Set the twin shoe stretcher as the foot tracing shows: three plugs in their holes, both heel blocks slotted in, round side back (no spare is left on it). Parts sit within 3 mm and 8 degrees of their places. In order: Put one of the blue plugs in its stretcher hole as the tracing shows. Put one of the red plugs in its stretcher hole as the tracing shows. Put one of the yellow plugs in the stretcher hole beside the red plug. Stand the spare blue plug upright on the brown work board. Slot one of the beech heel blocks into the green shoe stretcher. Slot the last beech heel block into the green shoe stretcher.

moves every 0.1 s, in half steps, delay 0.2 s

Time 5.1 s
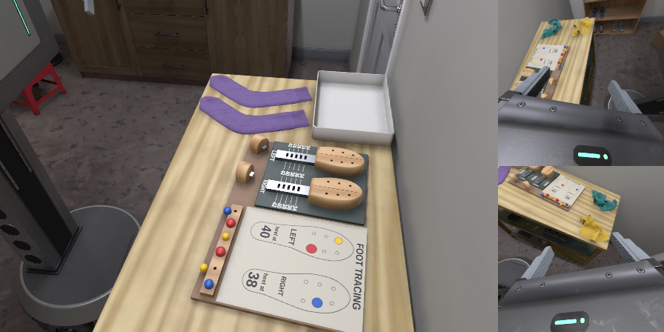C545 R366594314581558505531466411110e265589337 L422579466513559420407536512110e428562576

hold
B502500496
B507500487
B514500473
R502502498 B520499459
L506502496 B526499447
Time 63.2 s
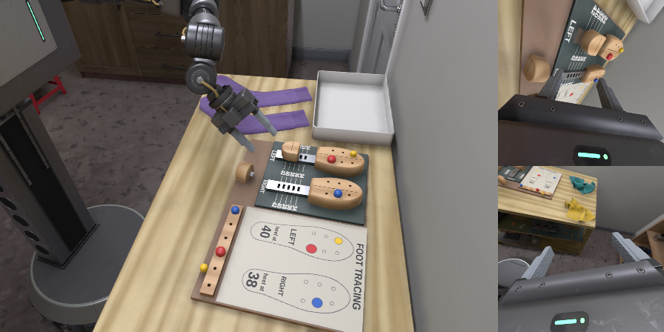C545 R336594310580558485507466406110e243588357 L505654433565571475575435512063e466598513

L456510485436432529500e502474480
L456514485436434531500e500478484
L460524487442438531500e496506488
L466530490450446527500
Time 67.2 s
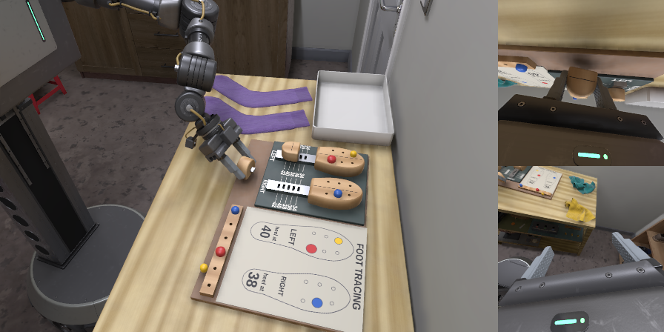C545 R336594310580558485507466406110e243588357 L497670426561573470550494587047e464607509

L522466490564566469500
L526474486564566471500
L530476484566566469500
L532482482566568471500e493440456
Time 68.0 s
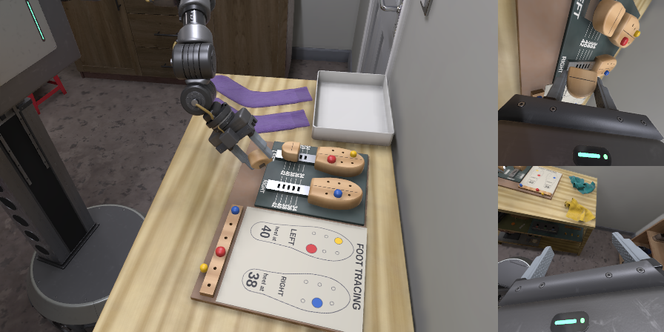C545 R336594310580558485507466406110e243588357 L507658420566571476569430482047e463581493

L536500480570566475500e473470444
L536502480570566475500e475486452
L536502480568566475500e482506464
L534510482570566475500e486528472
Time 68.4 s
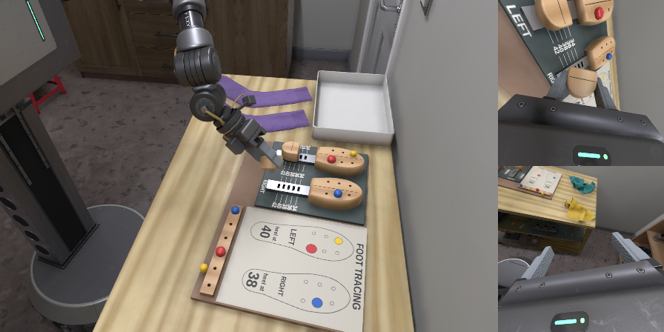C545 R336594310580558485507466406110e243588357 L514658417568571479542440432047e460577485

L532516484568564477500e486532472
Re502500500 L528526488560556481500e486540472
L520534490548544485500e486542478
L512532494528526490500e490538486
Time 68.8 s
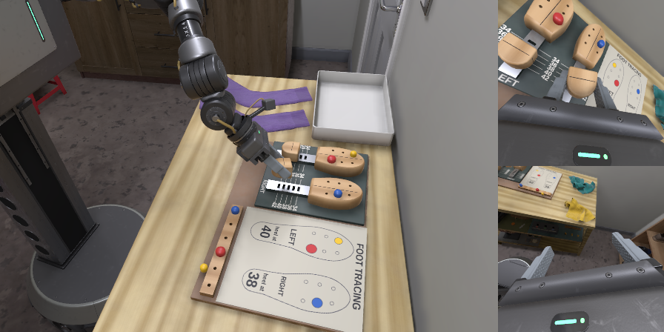C545 R336594310580558485507466406110e243588357 L521661413570569482492482402047e456582477

L504526498
L500514500
L498506502500500500500e500510502
L500502500e502512506
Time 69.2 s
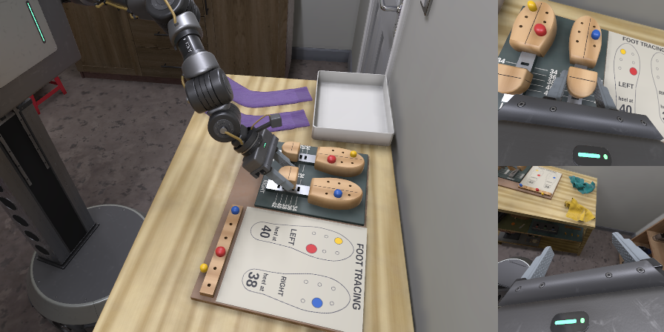C545 R336594310580558485507466406110e244589357 L524666412571568483476500403047e455587475

Le504508508
hold
hold
hold
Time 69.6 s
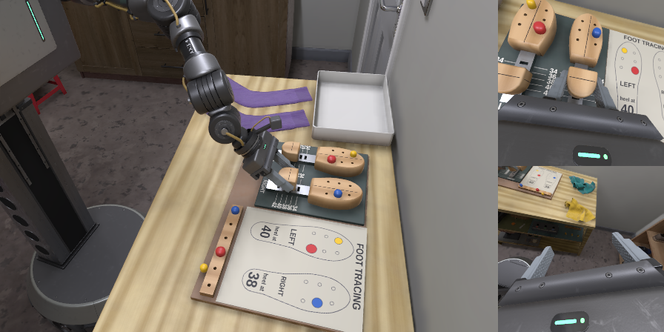C545 R336594310580558485507466406110e244589357 L524667412571569483477500403047e455589476

hold
hold
L500506502
L498510502
L498514502
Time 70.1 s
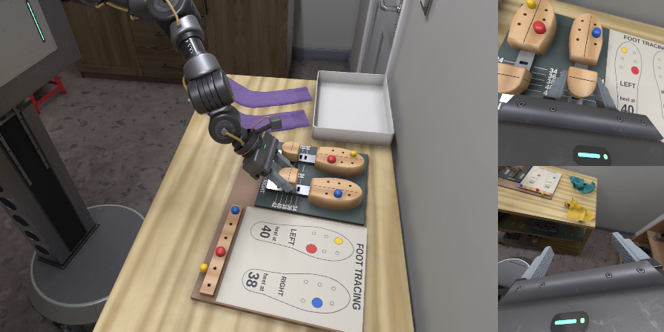C545 R336594310580558485507466406110e244589357 L524667412571568483477500403047e455589476

L500512500
L500512500
L500512500
L500512502
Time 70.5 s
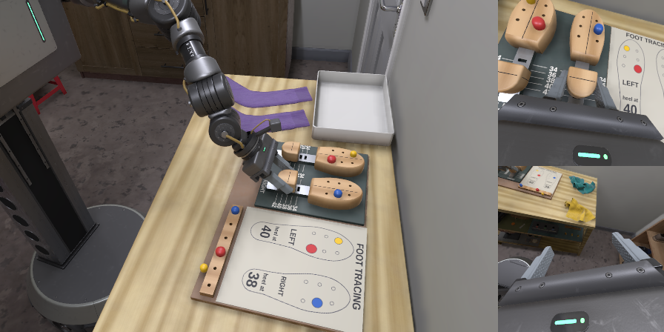C545 R336594310580558485507466406110e244589357 L524669412571569483477500403047e455591475

L500512502
hold
hold
hold
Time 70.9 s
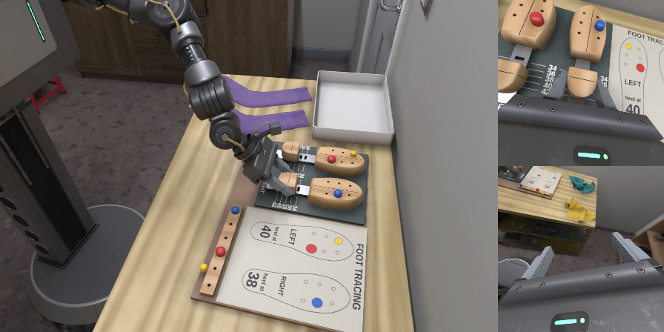C545 R336594310580558485507466406110e244589357 L524671412571568483477500403047e455592475

L500502500500500500513
L500498500
hold
hold
hold
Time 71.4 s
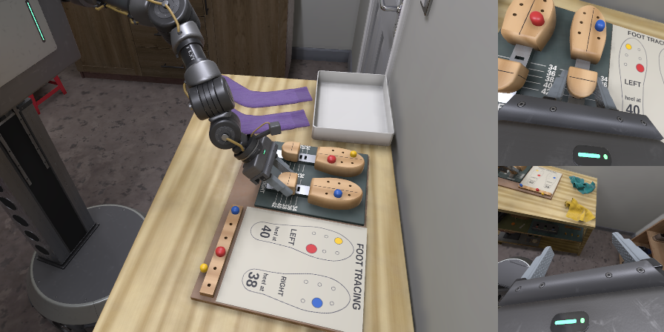C545 R336594310580558485507466406110e244589357 L523671412571568483477500403047e455592475

hold
hold
hold
hold
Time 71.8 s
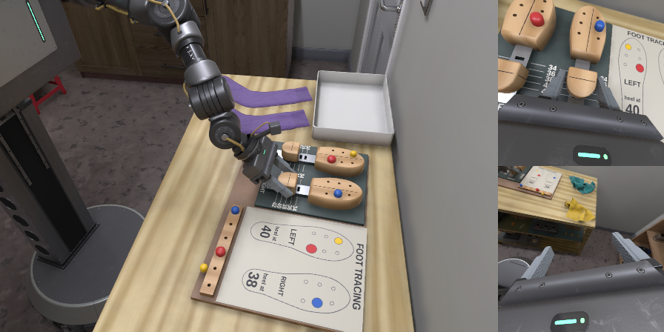C545 R336594310580558485507466406110e244589357 L523671412571568483477500403060e455592475

L500488502
L500472502
L498444502
L494422500
L480402506
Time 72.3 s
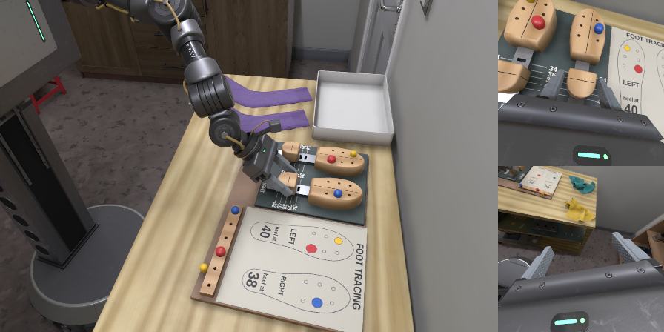C545 R336594310580558485507466406110e244589357 L523668413571568483477500403060e456588477

L460400511500500500540
L444412515500500500540
L440430517500500500540
L452456513502500500531
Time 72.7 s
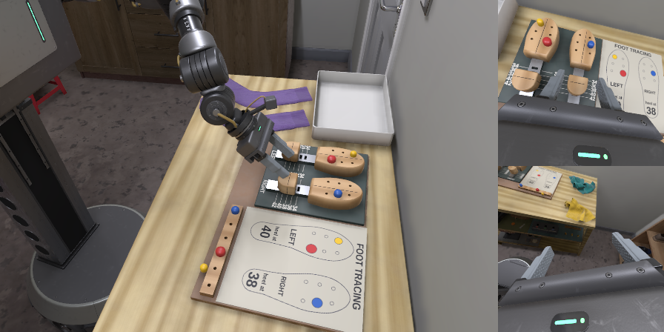C545 R336594310580558485507466406110e244589357 L520652413571568483477500403065e458577480

L468476508
L484492504
L492498502500498502500
hold
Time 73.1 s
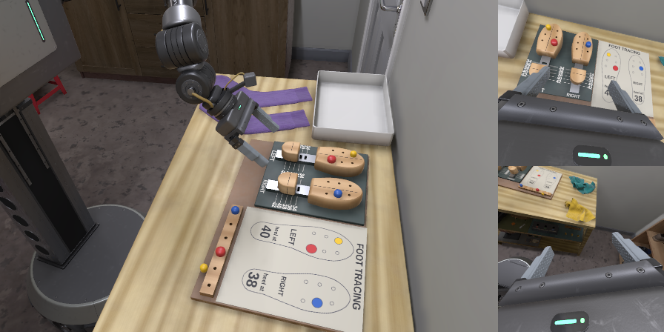C545 R336594310580558485507466406110e244589357 L510641416571568483476500403110e459569484

L498498500
hold
hold
hold
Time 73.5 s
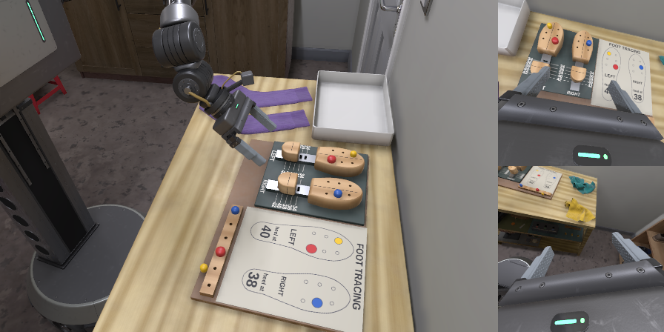C545 R336594310580558485507466406110e244589357 L509641416571568483477500403110e459568484

hold
hold
hold
hold
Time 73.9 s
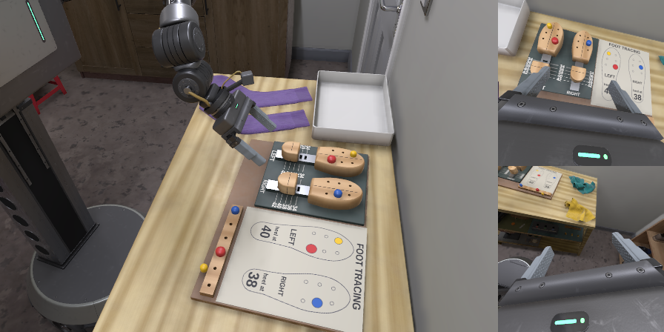C545 R336594310580558485507466406110e244589357 L509641416571568483477500403110e459568484

hold
hold
hold
hold
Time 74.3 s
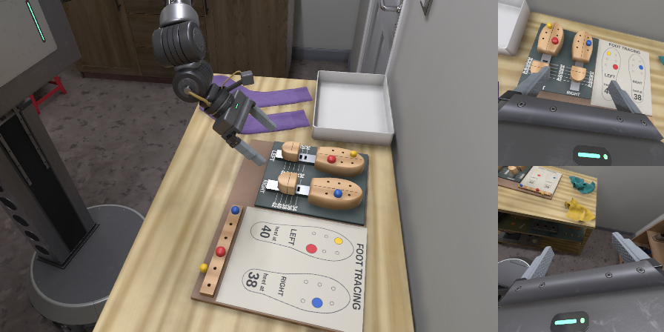C545 R336594310580558485507466406110e244589357 L509641416571568483477500403110e459568484

done
